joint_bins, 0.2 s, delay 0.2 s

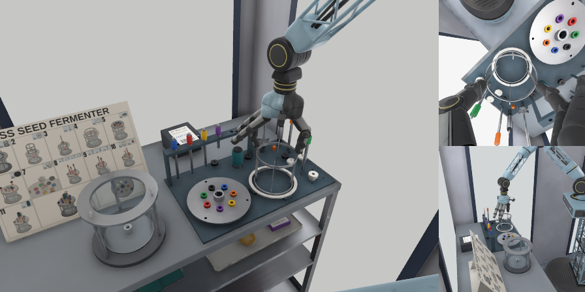R joints 27 44 36 107 -38 42 -36, 701 1 173, 0 0 -100, 40 91 0, 103, tips 0 -65 176, 30 125 157, 0 62 178, -30 125 157. Torso joints 647. Camera 2 285 690, 81 -12 -58, -16 -99 -1

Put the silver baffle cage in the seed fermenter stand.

128 128 128 128 128 128 128 155 128 130 128 128 128 128 128 128 128 128 128 128 128
